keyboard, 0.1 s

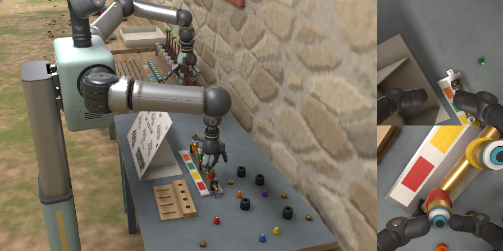R 92 916 1421, 1 100 3, 54 -3 84, 17, tips 0 -19 129, 23 82 143, 0 16 130, -23 83 143. L -8 697 1858, 1 100 0, 96 -1 -27, 24, tips 0 22 129, 23 -102 129, 0 -20 130, -23 -102 129. Base. Camera 1006, 0 45 89, 100 0 0

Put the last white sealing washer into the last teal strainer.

R> z4 thumb 0 -1 0 middle 0 1 0 L> x1
